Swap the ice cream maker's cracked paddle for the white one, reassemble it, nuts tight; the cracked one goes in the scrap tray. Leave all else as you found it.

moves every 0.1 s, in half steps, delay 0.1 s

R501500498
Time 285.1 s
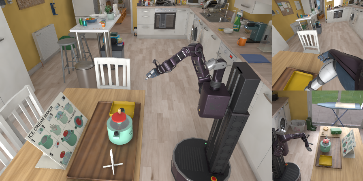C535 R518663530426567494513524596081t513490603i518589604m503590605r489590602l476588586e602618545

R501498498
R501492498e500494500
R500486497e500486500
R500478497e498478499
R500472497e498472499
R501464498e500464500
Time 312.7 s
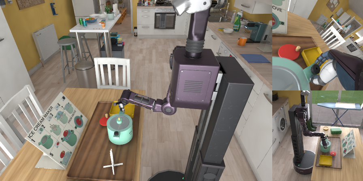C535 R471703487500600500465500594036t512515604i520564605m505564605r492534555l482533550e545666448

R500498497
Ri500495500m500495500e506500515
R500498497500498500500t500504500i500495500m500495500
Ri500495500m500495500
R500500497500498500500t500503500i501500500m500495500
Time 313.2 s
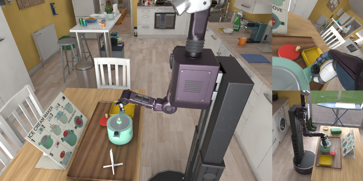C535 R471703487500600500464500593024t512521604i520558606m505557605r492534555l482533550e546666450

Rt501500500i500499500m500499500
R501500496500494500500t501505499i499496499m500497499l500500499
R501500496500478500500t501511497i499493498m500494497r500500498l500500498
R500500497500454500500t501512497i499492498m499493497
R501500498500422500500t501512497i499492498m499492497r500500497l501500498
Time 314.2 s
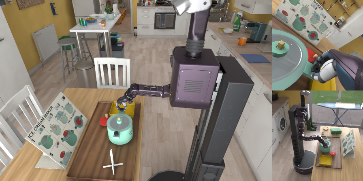C535 R471703487500600501401500517020t513523604i520555605m504556605r492533551l483533546e560661480

R501498498497378500500r499500498l500501498e457412623
R500498500497378500500
R500498500497378500500
R500498500498376499500t500513496m501494498r500501499l500501499
R498498499497376500500
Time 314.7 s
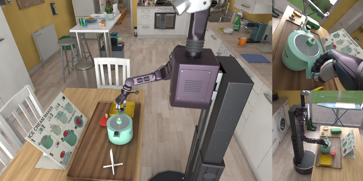C535 R471703487500600501436501423020t513523604i520555605m504556605r491533549l482534544e550643506

R498498496497380500500e387464494
R498498496497400500500e399454499
R498496499500426500500e422458500
R498496499502458501500t499514496i499496498r500501499
hold
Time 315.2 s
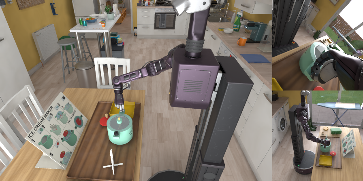C535 R471703487500600499515499401020t513522604i520554605m505555605r492534548l482535543e526635505

hold
hold
Rt499506499i500497500m500497499
R500498497501504498500t500499500i500499500m500499500e499492504
R500498497500524500500t500498500i500502500m500502500e514492514
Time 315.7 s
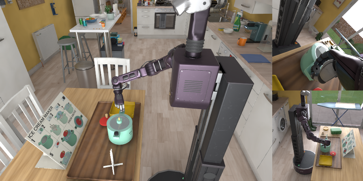C535 R471703487500600500518500402021t513522604i520556605m505556605r492535547l482535543e524634505

R500498497500550500500t500496500i500504500m500504500
R501500498500582500500t499495500i500506500m500507500r500500501l500500501
R503500500500604500500t499495500i500505500r500499505l501498502
R503500500502610501500t500497500m500503500r500499504l500499504
R503498500502604501500l500499503
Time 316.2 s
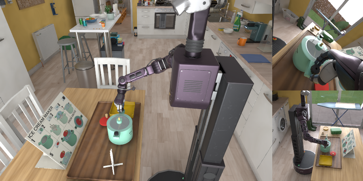C535 R471703487501600500459501409034t513516604i520562605m505563605r492534550l482533544e535633511

R503498497500598500500r500500502
R501498493499596502500l500500503e564520496
R501500490499594502500r500500502e573568460
R501500496500604503500r500500502e574598424
R502500501502616501500
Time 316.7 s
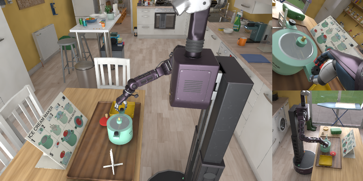C535 R471703486501600499405501469035t513515604i520563605m505563605r492534553l482533549e552636512

R502500504503624500500r500500502
R500502503503624500500l500500501
R502502501503616500500
R500500500504604498500
R498500499504594498500e448550344
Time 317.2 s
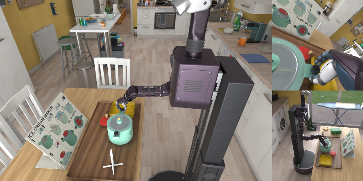C535 R471703487499600499423500564035t513515604i520563605m505563605r492534555l482533550e558659483

R498500499501580498500e440538319
R505504494501560496500e445518341
R506504492501532496500e466502416
Re486498470
hold
